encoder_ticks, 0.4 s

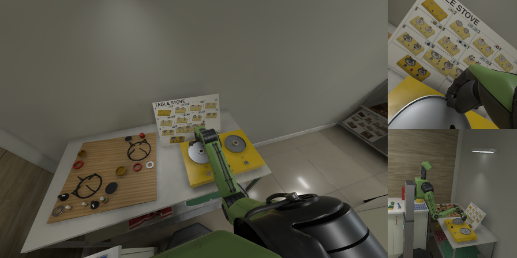R joints 13 5 99 -67 7, 578 -201 947, 13 -2 -99, 98 -11 13, 0, tips 15 43 123, 24 52 125, 6 53 125, -10 38 58. Torso joints 829. Base. Head -18 48. Camera 126 -25 1583, 64 -21 -74, -31 -95 0
2191,2110,3177,1282,2133,0,15,43,123,24,52,125,6,53,125,-10,38,58,829,0,0,2048,1843,2594

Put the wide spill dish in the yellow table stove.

2216,2108,3136,1251,2141,0,20,75,104,19,34,116,5,38,116,-10,38,58,829,0,0,2048,1843,2594
